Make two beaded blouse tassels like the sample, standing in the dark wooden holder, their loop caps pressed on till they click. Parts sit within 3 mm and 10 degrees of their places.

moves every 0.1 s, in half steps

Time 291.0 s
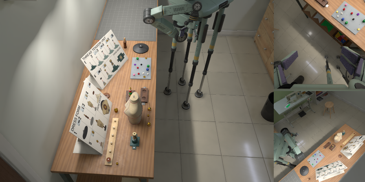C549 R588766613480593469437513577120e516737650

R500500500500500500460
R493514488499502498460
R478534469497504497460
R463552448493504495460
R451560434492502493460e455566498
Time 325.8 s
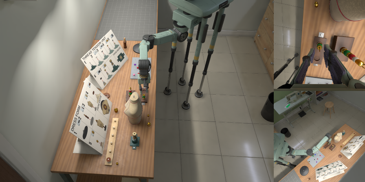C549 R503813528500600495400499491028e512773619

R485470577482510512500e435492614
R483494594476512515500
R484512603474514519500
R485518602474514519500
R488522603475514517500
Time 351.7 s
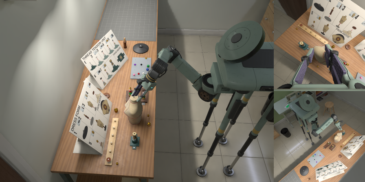C549 R491763470449585485452486587034e548753554

hold
hold
hold
hold
hold
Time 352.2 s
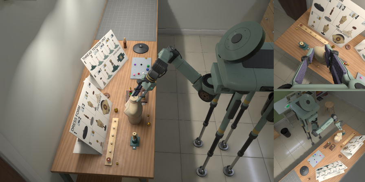C549 R491763469449585485452486587034e548753554

R520520502496510498500
R542540504492520496500
R552552507491530495500
R552554507492536491500
R549554504495538491500
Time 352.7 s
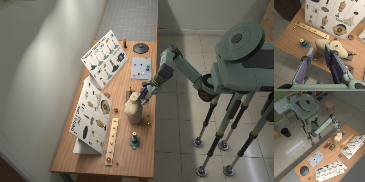C549 R501772470449586490470493595034e551754558

R545552502497538493500
R541550500495538494500
R540552498495540494500
R537554495497540497500e494482479
R534558491499540498500e476498470
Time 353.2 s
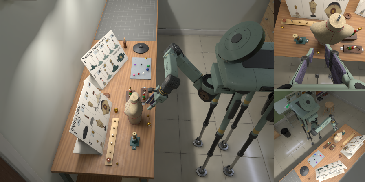C549 R512786470452588505505497600034e552750555

R527562486497538500500e463514463
R523570484498540501500e463508458
R516570485500536503500
R510570487498532504500
R505558491498524504500
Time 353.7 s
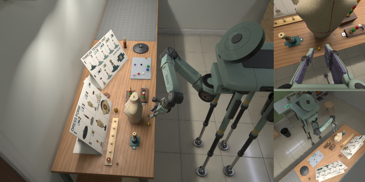C549 R517804466455587520538499592034e544750545

R502546496498518501500
R502532499498510501500
R498520501
R497512500
hold
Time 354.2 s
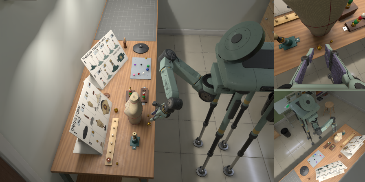C549 R517812466455586523546500589034e542751542

R500502500
hold
hold
hold
R491522505
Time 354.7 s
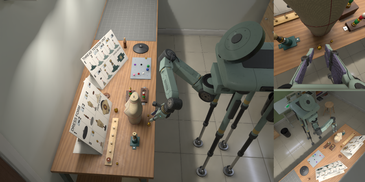C549 R517813466455586523546500589034e542751542

R482542509
R476554515
R477550513500500500484
R480540511
R484530508
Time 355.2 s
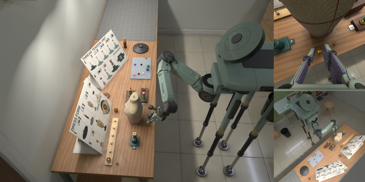C549 R511825469456587523546500589023e540756544

R491518505
R497508503
hold
R500500500500500500482
hold
hold
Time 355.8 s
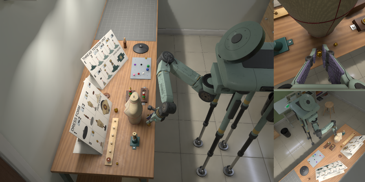C549 R511827470455587523546500589014e540758545

hold
hold
hold
hold
hold
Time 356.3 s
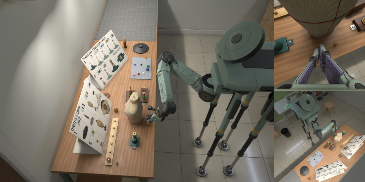C549 R511827470455587523546500589001e540758545

hold
hold
R502474512499496498500
R506448526499492498500e531490542
R508440555497488497500
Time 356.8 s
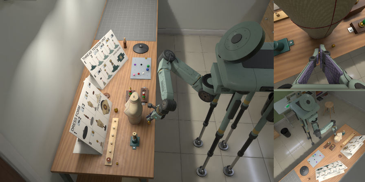C549 R511822472455587521543500590001e543756549

R512450578498486494500
R514456594498482494500
R515458598497478497500
R514460600497476500500
R511460599497474500500e610566594
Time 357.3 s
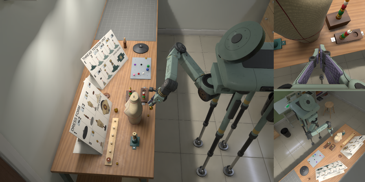C549 R515809495455589510527502596001e567763576

R504470600496472501500e608582580
R499484601494472502500
R498500605498474504500
R500512605503476503500
R503522606505480503500
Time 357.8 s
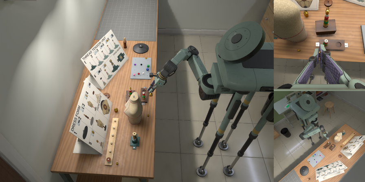C549 R515806523452588496502506600001e596785592

R504526600507482502500
R503530593508486504500
R503532580507490502500
R503534557504492502500
R502532534504494502500
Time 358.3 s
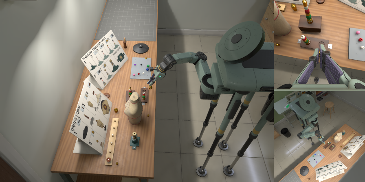C549 R516814544451587494490501599001e614801593

R500526516
R498518504
R497512500
R499506498
R499504498
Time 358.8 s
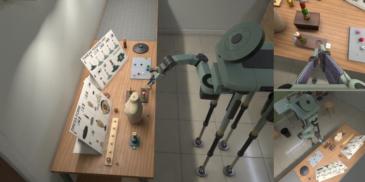C549 R516819546450586495489500599001e616804593

hold
R500500500
hold
R497500500
R479502496
R459506494
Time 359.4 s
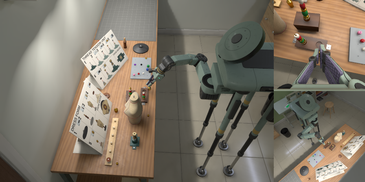C549 R513819546450587494489500599001e614804593

R451510493
R455512492
R468512495
R480512498
R494508499
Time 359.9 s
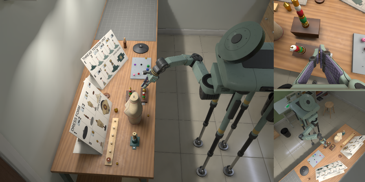C549 R504822545450587495489500599001e606803593

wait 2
R500500500
hold
R500502500
R500506500
R500508500
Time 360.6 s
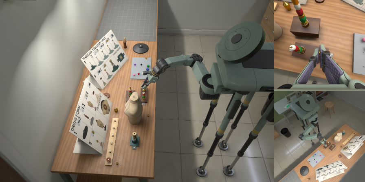C549 R504823545450587495489500599001e606804593

R500508500
R500506500
R500506500
R500508500
R500508500
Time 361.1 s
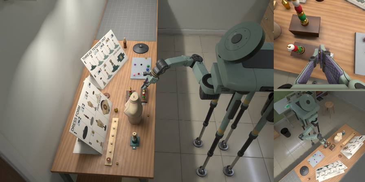C549 R504825545450586495489500599001e606805593

hold
hold
R500502500499498498514
R500500500
R500500500500500500500
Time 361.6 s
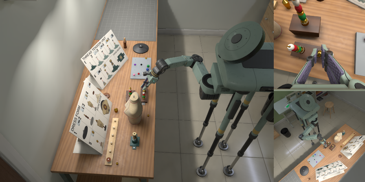C549 R504825545450587494488500599016e606805593

R500498500
hold
hold
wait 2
R500470500
R500438503500502500512
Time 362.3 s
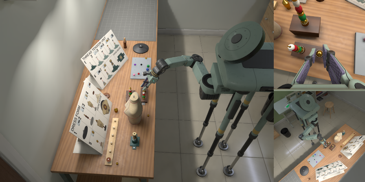C549 R504823545450587494488500599020e606804593

R504420517502508499500
R509426536502516499500
R512450560503526500500
R515476578504534499500
R515492585506536498500
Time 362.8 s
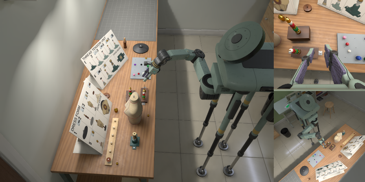C549 R507808556451587505506498600032e608793594

R517498584506536498500
R514500584506538498500
R511500584503538495500
R508502586501538492500
R507504587498536491500
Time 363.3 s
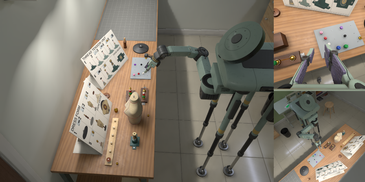C549 R510808579459588523538494592032e614788594

R508512589495536491500
R509522588494536492500
R511528589491534492500e496510501
R513534592487534493500
R512536585487530493500
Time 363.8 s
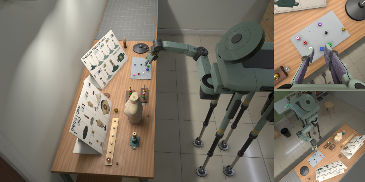C549 R513814602474593526565497576032e613788594

R513538577488526494500
R508536555492518496500
R505534532496510498500
R503528513
R503518503500502500500
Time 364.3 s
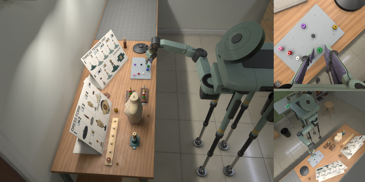C549 R515823615481596522575500566032e612792594

R502510499
R500506500
R500504500
R500502500
hold
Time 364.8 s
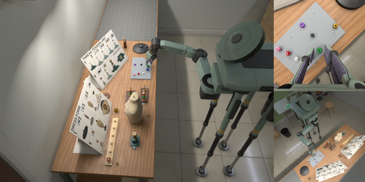C549 R515824615481596522576500566032e613793594

hold
R499516498
R499532498
R500536500
R500528500
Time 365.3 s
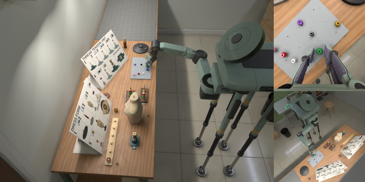C549 R515830615481596522576500566032e613795594

R502518499
hold
R500502500
hold
R500500500500500500483
hold
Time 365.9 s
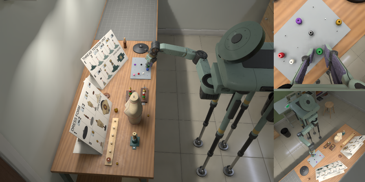C549 R515832615481596522575500566029e614797594

R500500500
hold
hold
hold
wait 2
R499468496
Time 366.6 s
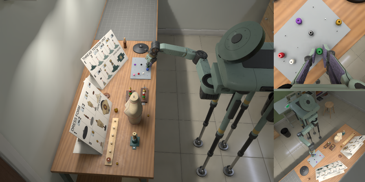C549 R515832615481596522575500566020e614796594

R499438486503498503500
R498428453505494506500
R494444420509490508500
R492460398512488511500e510494500
R493472393510486512500e503504500
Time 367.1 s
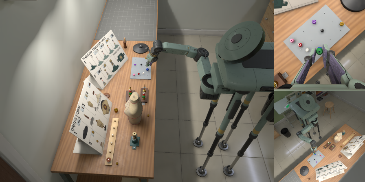C549 R514817600473593527571500570020e615790594

R493474390506484511500
R489470388501484504500
R490474389499482498500
R489472391496480495500e468442495
R488470386492480491500e454432491
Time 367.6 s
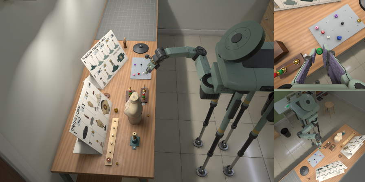C549 R511810571466591524560501580020e609784593

R489472391491480486500e446428484
R488478399491480486500e445432480
R488484409493480488500e449450482
R490496428495484491500e454478488
R495510453496490495500
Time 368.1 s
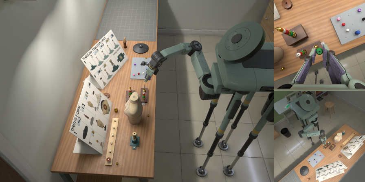C549 R509805546473595515545499589020e596770589

R497516474497494497500
R500514490
R499510498
R500508500
hold
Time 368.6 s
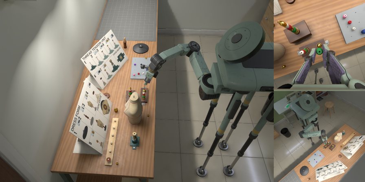C549 R508808543474596513543500590020e593771589

hold
hold
R497500503
R493502503
R491502505
R489502506
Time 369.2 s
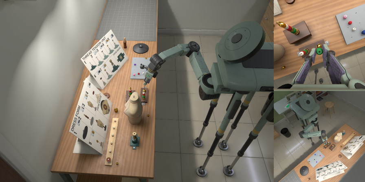C549 R507809543474596513543500590020e593772589

R489502506
R490506503
R491508502
R494510502
R498510501
